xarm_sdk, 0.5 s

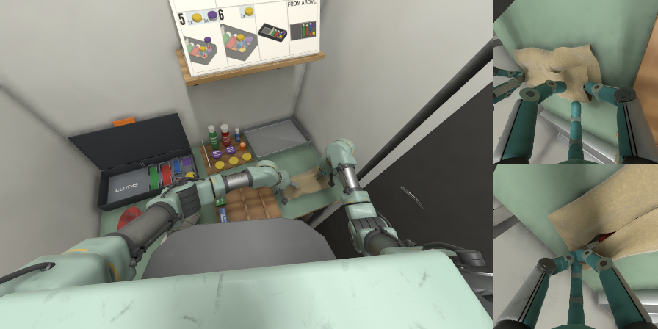R 508 -427 831, 21 -22 -95, 71 70 0, 0, tips 0 -4 147, 7 3 149, -8 6 149. L 458 -223 834, 23 -52 -82, -49 66 -56, 34, tips 0 25 146, 22 -12 147, -22 -12 147. Base. Head -5 55. Camera 98 -9 1532, 57 -5 -82, -9 -100 0
right.set_servo_cartesian([508.2, -426.8, 830.6, -179.9, 18.0, 134.5])
right.set_gripper_position(0)
right.move_thumb(0.0, -4.2, 147.4)
right.move_index(7.1, 2.6, 148.9)
right.move_middle(-7.6, 6.1, 149.1)
left.set_servo_cartesian([458.1, -223.4, 834.0, -145.7, -5.8, -147.3])
left.set_gripper_position(202)
left.move_thumb(0.0, 25.1, 146.4)
left.move_index(21.6, -12.5, 146.9)
left.move_middle(-21.5, -12.0, 146.7)
base.move(0.0, 0.0, 0.0)
head.move(-5.0, 54.9)

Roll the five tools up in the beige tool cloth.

right.set_servo_cartesian([508.3, -426.7, 830.6, -179.9, 18.0, 134.5])
right.set_gripper_position(206)
right.move_thumb(0.0, 19.1, 132.1)
right.move_index(-24.5, -14.4, 123.2)
right.move_middle(24.1, -13.8, 122.3)
left.set_servo_cartesian([447.1, -233.0, 836.4, -145.7, -5.9, -147.3])
left.set_gripper_position(186)
left.move_thumb(0.0, 23.6, 146.8)
left.move_index(21.0, -11.7, 146.9)
left.move_middle(-20.9, -12.4, 146.8)
base.move(0.1, 0.1, 0.0)
